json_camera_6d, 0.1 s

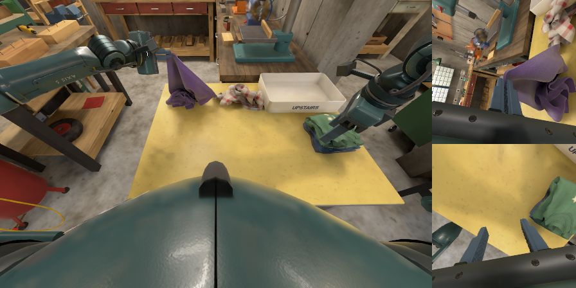R 314 -37 401, -7 46 89, 67 -64 38, 58. L -176 -323 529, 47 -46 75, 0 85 52, 3. Base. Head 0 54. Camera 1323, 0 -58 -81
{"right": {"position": [0.314, -0.037, 0.401], "rotation": [-0.741, -0.620, 0.257, 0.667, -0.638, 0.385], "gripper": 0.058}, "left": {"position": [-0.176, -0.323, 0.529], "rotation": [0.882, 0.244, -0.402, 0.000, 0.855, 0.519], "gripper": 0.003}, "base": [0.000, 0.000, 0.000], "head": [-0.001, 0.948]}

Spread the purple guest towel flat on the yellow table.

{"right": {"position": [0.314, -0.037, 0.401], "rotation": [-0.741, -0.620, 0.257, 0.667, -0.638, 0.384], "gripper": 0.058}, "left": {"position": [-0.168, -0.329, 0.484], "rotation": [0.878, 0.244, -0.412, 0.002, 0.859, 0.513], "gripper": 0.000}, "base": [0.000, 0.000, 0.000], "head": [-0.001, 0.947]}
